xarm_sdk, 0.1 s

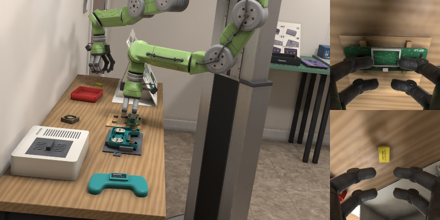R 135 -613 863, -7 20 -98, -94 -34 0, 24, tips 18 -20 131, 18 20 130, -18 20 130, -18 -20 131. L 285 -139 818, 6 -4 -100, 59 81 0, 35, tips 18 27 131, 18 -25 131, -18 -17 128, -18 17 128. Base. Camera 1200 1224 1380, -59 -75 -30, -80 59 11
right.set_servo_cartesian([134.7, -613.3, 863.1, 180.0, 12.1, -70.0])
right.set_gripper_position(160)
right.move_thumb(18.4, -19.7, 130.7)
right.move_index(18.4, 20.0, 130.2)
right.move_middle(-18.4, 20.1, 130.3)
right.move_ring(-18.4, -20.2, 130.7)
left.set_servo_cartesian([285.2, -138.9, 818.0, 179.9, 3.8, 144.0])
left.set_gripper_position(239)
left.move_thumb(18.4, 26.7, 130.6)
left.move_index(18.4, -24.7, 130.5)
left.move_middle(-18.4, -17.2, 128.5)
left.move_ring(-18.4, 17.3, 128.4)
base.move(0.0, 0.0, 0.0)

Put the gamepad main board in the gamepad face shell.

right.set_servo_cartesian([135.0, -613.3, 863.1, 179.9, 12.1, -70.0])
right.set_gripper_position(159)
right.move_middle(-18.4, 20.2, 130.3)
right.move_ring(-18.4, -20.3, 130.6)
left.set_servo_cartesian([291.3, -133.3, 831.0, 179.9, 3.9, 144.0])
left.set_gripper_position(140)
left.move_thumb(18.4, 22.8, 129.2)
left.move_index(18.4, -19.1, 129.0)
left.move_middle(-18.4, -17.0, 128.6)
left.move_ring(-18.4, 17.1, 128.5)
base.move(0.1, 0.0, 0.0)
